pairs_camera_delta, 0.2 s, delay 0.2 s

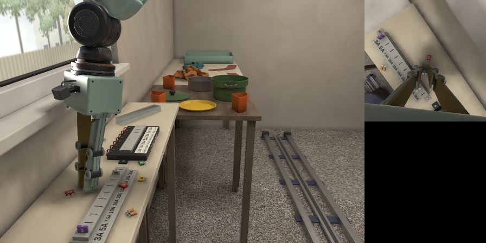R -217 131 700, -11 97 22, -68 -23 70, 18. Camera 376, -1 -94 -33

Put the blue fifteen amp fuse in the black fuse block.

position x=+7 y=-30 z=+14 rotation rx=-2.4 ry=-3.7 rz=+1.3 grip=-6
